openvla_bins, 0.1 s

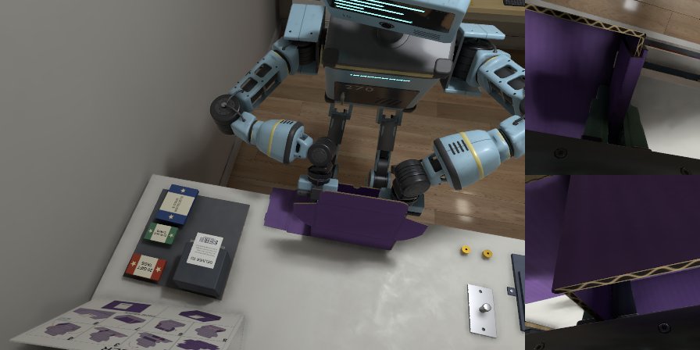R 155 123 1074, -5 91 42, 97 14 -19, 3. L 379 129 1042, 6 59 81, 97 15 -18, 9. Base. Camera 1812, -7 -55 -83

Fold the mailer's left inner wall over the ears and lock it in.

128 128 128 128 128 128 0 128 128 128 128 128 128 0 128 128 128
